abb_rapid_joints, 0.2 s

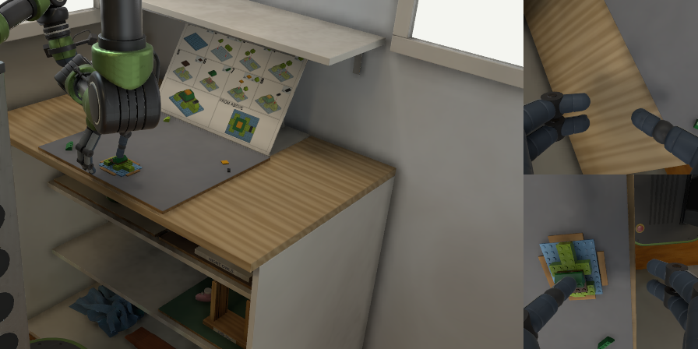R joints -64 -12 95 -40 -63 -101, 284 66 48, 4 10 -99, -100 0 -4, 73, tips 0 -45 145, 12 45 147, -12 45 147. L joints 21 -17 115 20 -102 32, 399 310 142, 46 21 -86, -47 -77 -44, 38, tips 0 28 130, 12 -27 131, -12 -27 130. Torso joints 741. Base. Camera -642 -1063 779, 71 53 -46, 62 -78 8
T_ROB_R: MoveAbsJ [-64.5,-11.9,94.6,-39.8,-63.5,-101.2], vmax, fine, tool0;
T_ROB_R: g_MoveTo 72.9;
T_ROB_R: Set_thumb [0.0,-44.9,144.8];
T_ROB_R: Set_index [11.5,45.1,146.9];
T_ROB_R: Set_middle [-11.5,45.1,146.5];
T_ROB_L: MoveAbsJ [20.9,-17.2,115.4,19.5,-102.0,32.4], vmax, fine, tool0;
T_ROB_L: g_MoveTo 37.5;
T_ROB_L: Set_thumb [0.0,27.9,129.5];
T_ROB_L: Set_index [11.5,-26.9,130.6];
T_ROB_L: Set_middle [-11.5,-26.7,130.5];
Set_torso [741.1];
Set_base [0.0,0.0,0.0];

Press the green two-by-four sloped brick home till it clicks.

T_ROB_R: MoveAbsJ [-62.9,-11.5,95.5,-35.6,-64.6,-105.5], vmax, fine, tool0;
T_ROB_R: g_MoveTo 75.7;
T_ROB_R: Set_thumb [0.0,-47.3,146.5];
T_ROB_R: Set_index [11.5,45.0,147.0];
T_ROB_R: Set_middle [-11.5,45.0,146.6];
T_ROB_L: MoveAbsJ [20.9,-17.1,115.5,19.6,-102.2,32.5], vmax, fine, tool0;
T_ROB_L: g_MoveTo 38.0;
T_ROB_L: Set_thumb [0.0,28.1,129.4];
T_ROB_L: Set_index [11.5,-26.7,130.5];
T_ROB_L: Set_middle [-11.5,-26.6,130.5];
Set_torso [740.2];
Set_base [0.1,0.1,0.0];
